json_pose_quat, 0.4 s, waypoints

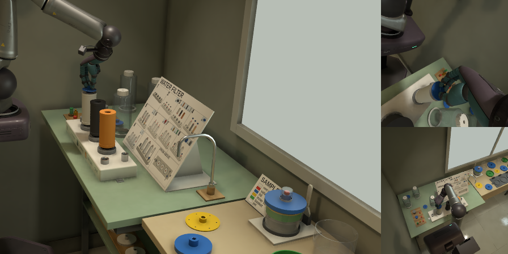R 380 -16 222, 7 4 -100, -34 94 2, 7, tips 14 35 125, 25 59 125, 6 57 125, -10 43 56, -22 42 51. Base. Camera -124 -1733 744, 45 82 -35, 89 -46 8
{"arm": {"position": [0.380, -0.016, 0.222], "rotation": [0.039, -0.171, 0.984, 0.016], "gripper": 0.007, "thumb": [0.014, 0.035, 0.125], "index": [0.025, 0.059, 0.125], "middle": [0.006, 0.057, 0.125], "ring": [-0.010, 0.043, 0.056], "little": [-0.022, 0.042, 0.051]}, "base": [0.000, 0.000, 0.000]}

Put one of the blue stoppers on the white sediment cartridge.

{"arm": {"position": [0.380, -0.015, 0.211], "gripper": 0.000, "thumb": [0.016, 0.042, 0.123], "index": [0.023, 0.054, 0.123], "middle": [0.006, 0.055, 0.125], "ring": [-0.011, 0.043, 0.056], "little": [-0.021, 0.041, 0.052]}}
